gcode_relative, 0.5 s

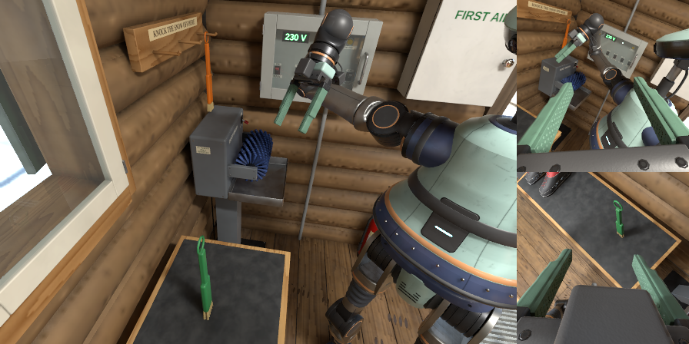R 314 -325 583, 57 13 -81, -8 -97 -21, 80. L 336 108 730, -42 -90 -7, -83 35 43, 80. Camera 712 73 837, -51 -64 -58, -81 59 5

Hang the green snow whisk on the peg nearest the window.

T1 G91 G1 X71.0 Y-11.8 Z-74.5 A1.0 B-7.5 C-12.7 S80.0
